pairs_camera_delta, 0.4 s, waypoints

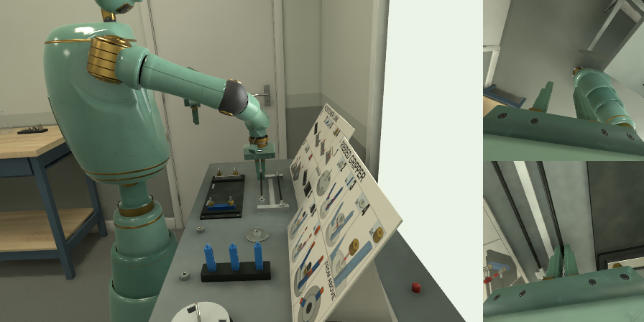R 73 55 1238, 8 94 33, -100 6 7, 6. L -219 -192 1609, 8 94 33, 26 30 -92, 40. Base. Camera 508, -8 -94 -33

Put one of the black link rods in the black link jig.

R: position x=-82 y=-44 z=-12 rotation rx=-0.1 ry=-0.1 rz=+0.2 grip=-6 | L: position x=+0 y=+0 z=+0 rotation rx=+0.1 ry=+0.0 rz=-0.1
